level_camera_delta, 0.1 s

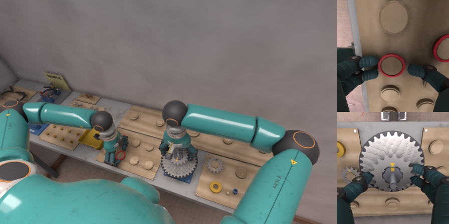R -29 639 361, -3 100 2, -94 -3 33, 66, tips 0 -43 145, 12 40 147, -12 39 147. L -284 742 430, 0 100 -2, 37 2 93, 45, tips 0 31 130, 12 -31 131, -12 -30 131. Base. Camera 749, -8 74 66, 99 10 0

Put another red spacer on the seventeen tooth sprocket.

R500505500500500500485t500506500i500495499m500496500 L500500500500500500501t500500500i500501500m500500500 B500500500
